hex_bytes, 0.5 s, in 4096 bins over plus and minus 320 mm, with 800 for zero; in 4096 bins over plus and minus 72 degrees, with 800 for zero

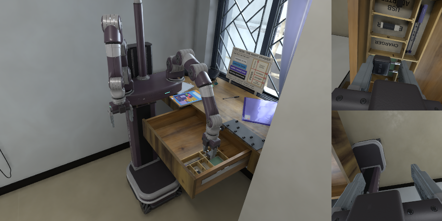R -240 632 889, 0 100 -1, -86 0 -51, 94. L 240 814 833, -1 100 2, -50 -2 86, 51. Base. Camera 1696, 0 54 84, 100 1 0

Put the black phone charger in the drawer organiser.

8007FD7FF8008008000007FF7FC9BB800800800915800800800
